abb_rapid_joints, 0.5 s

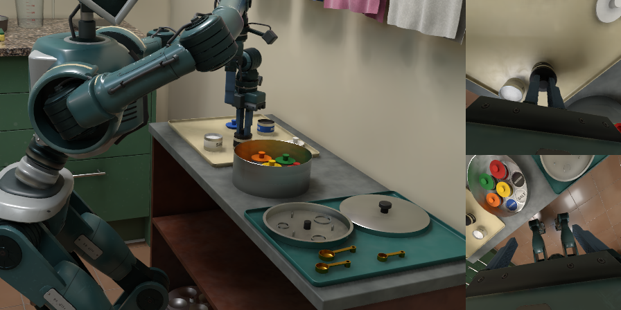R joints 122 14 -87 97 -58 96 -95, 352 9 1038, 0 0 -100, 0 -100 0, 110. L joints 81 77 -81 111 -92 90 -94, 399 377 825, 1 0 -100, 79 -62 1, 16. Torso joints 266. Base. Camera 353 -1499 1441, 1 94 -35, 100 1 6
T_ROB_R: MoveAbsJ [121.7,14.3,-87.1,96.6,-58.1,96.4,-95.0], vmax, fine, tool0;
T_ROB_R: g_MoveTo 110.0;
T_ROB_L: MoveAbsJ [81.0,77.3,-81.3,111.1,-92.0,90.3,-94.4], vmax, fine, tool0;
T_ROB_L: g_MoveTo 16.2;
Set_torso [265.9];
Set_base [0.0,0.0,0.0];

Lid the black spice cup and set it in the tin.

T_ROB_R: MoveAbsJ [121.5,13.8,-87.2,95.8,-58.1,96.6,-95.3], vmax, fine, tool0;
T_ROB_L: MoveAbsJ [78.4,77.1,-82.5,110.4,-93.7,86.9,-94.8], vmax, fine, tool0;
T_ROB_L: g_MoveTo 0.2;
Set_base [0.0,-0.1,0.0];
